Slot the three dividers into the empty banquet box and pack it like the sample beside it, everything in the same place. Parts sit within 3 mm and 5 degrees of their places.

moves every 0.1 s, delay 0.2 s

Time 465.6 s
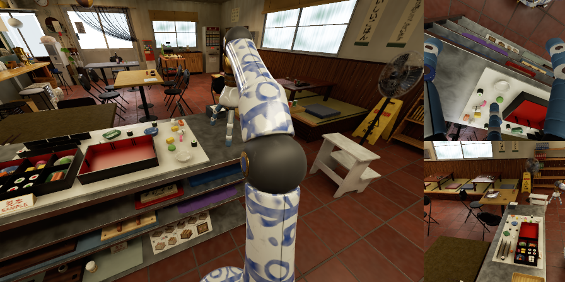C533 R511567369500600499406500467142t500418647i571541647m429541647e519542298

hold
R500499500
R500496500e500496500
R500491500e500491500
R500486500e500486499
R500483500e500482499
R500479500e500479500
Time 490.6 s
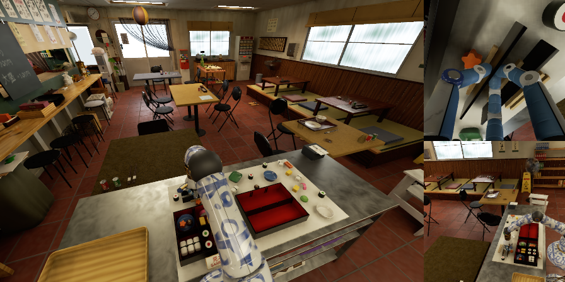C533 R470687396500600500469500595002t500488646i506504646m494504646e490576332

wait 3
R500490500
R502478499501498500500e501487491
R513468495501493500500i489491492m511490492e509477486
R527465490501487500500e520470484
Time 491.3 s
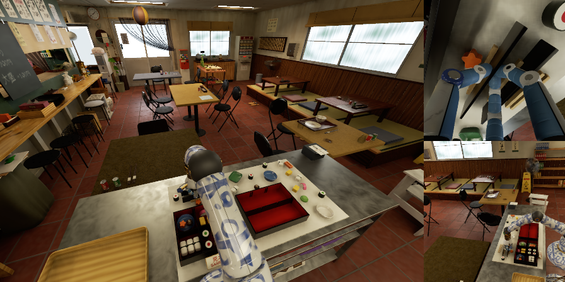C533 R470684395500600500469500595002t500488646i506504646m494504646e491573330

R544473486501479501500e530468484
R554486482502473500500e536471485
R559494481502470500500e539476487
R560497480502470499500
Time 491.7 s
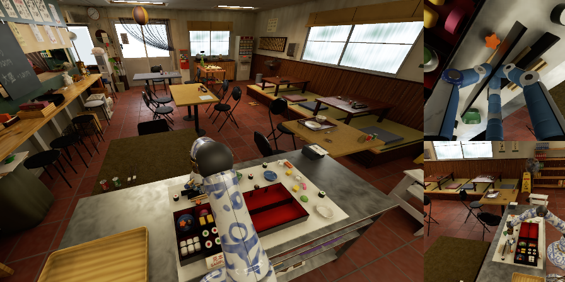C533 R484672391498600503447497585002t500488646i506504646m494504646e502560324

R561498480502470499500
R560499480503469499500
R560499481503469498500
R560498480503470498500i490491493m511489492
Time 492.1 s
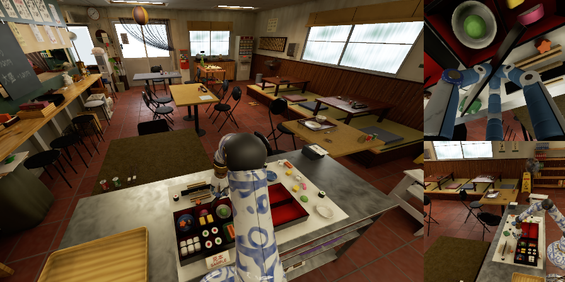C533 R510671383496600506416494553002t500488646i506504646m494504646e519553318

R560498480503470498500
R560498480503470498500
R559498482503470497500
R556499482503472497500
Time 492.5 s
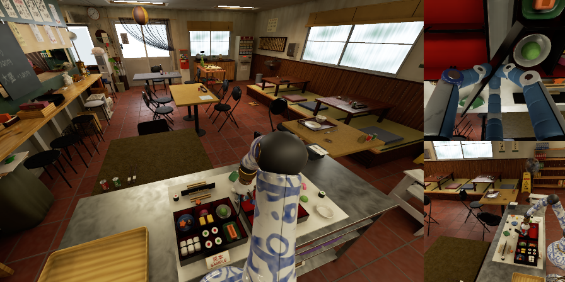C533 R532670376495599509402494516002t500488646i506504646m494504646e531550313

R546499485503477497500
R534499489502483498500
R517499494501491499500
R506500498m510489492
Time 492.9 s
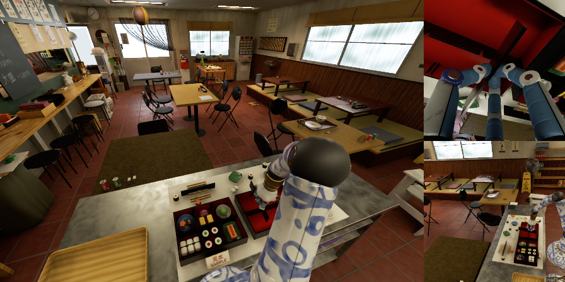C533 R555670369494599512403497476002t500488646i506504646m494504646e544549306

hold
hold
R499500500
R499502499500500499500
